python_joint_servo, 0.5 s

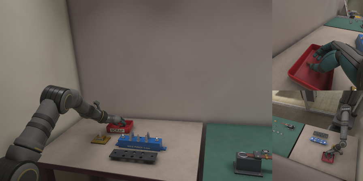R joints 0 47 18 81 -87 47 163, 684 31 30, 65 14 -74, 21 -98 0, 20, tips 12 23 105, 20 55 105, 5 56 105. Torso joints 457. Camera -260 -556 534, 86 43 -28, 42 -90 -8
arm.servo_j([-0.002, 0.821, 0.317, 1.406, -1.512, 0.815, 2.840])
arm.gripper.move(0.020)
arm.move_thumb(0.012, 0.023, 0.105)
arm.move_index(0.020, 0.055, 0.105)
arm.move_middle(0.005, 0.056, 0.105)
torso.move(0.457)

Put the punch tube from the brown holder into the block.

arm.servo_j([0.016, 0.760, 0.333, 1.444, -1.478, 0.813, 2.771])
arm.gripper.move(0.021)
arm.move_thumb(0.013, 0.023, 0.105)
arm.move_index(0.020, 0.056, 0.105)
arm.move_middle(0.006, 0.056, 0.106)
